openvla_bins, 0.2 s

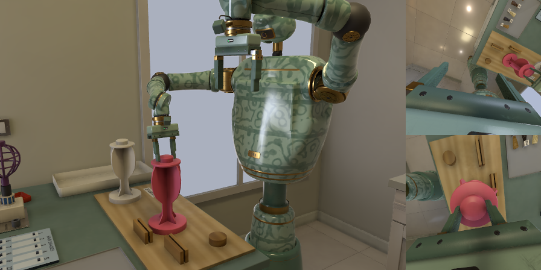R -139 82 1223, 10 99 5, -84 11 -54, 54. L 83 -124 819, -1 98 20, -66 -16 73, 110. Base. Camera 628, 0 -98 -21

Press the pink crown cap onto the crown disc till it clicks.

128 119 126 128 127 128 102 128 128 128 128 128 128 255 128 128 128
